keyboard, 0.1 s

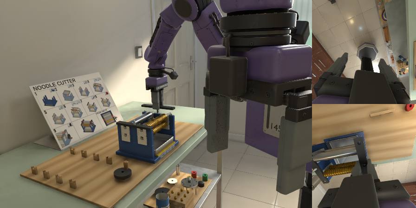R -4 286 1038, 0 100 0, 51 0 86, 21. L 99 138 268, 0 100 0, -46 0 89, 94. Base. Camera 456, -1 26 97, 100 4 0

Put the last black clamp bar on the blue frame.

R> f2 x21
